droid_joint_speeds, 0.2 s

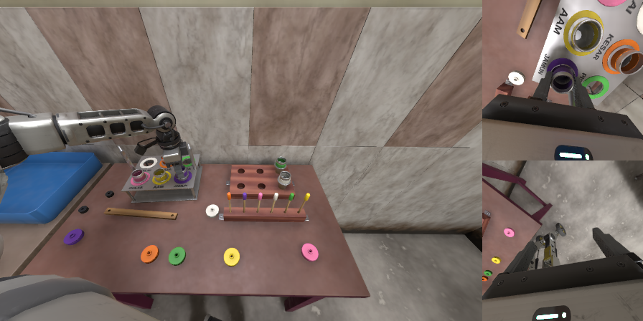R joints 104 101 -93 129 -85 101 -132, 270 -400 1052, 0 0 -100, -34 -94 0, 110. L joints 81 63 -95 94 -95 77 -25, 448 350 914, 0 0 -100, 84 55 0, 40. Torso joints 463. Base. Camera 120 23 1341, 70 21 -68, 28 -96 0

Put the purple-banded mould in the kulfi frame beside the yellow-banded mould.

[0.00, 0.00, 0.00, 0.00, 0.00, 0.00, 0.00, 0.00, -0.09, -0.03, -0.03, -0.06, -0.04, -0.11, -0.01, 0.74, 0.000, 0.000, 0.000, 0.00]
